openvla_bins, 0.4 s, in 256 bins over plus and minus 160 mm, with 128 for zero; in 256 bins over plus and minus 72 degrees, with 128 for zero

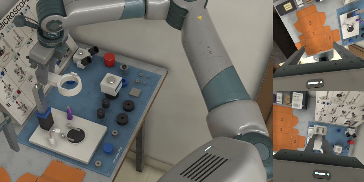R -265 -45 1209, -23 55 80, 38 -71 59, 30. L -344 184 989, 0 64 76, 55 -64 54, 128. Base. Camera 1969, 0 -64 -77

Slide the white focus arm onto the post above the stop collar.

126 136 132 128 128 128 0 128 128 128 128 128 128 255 128 128 128
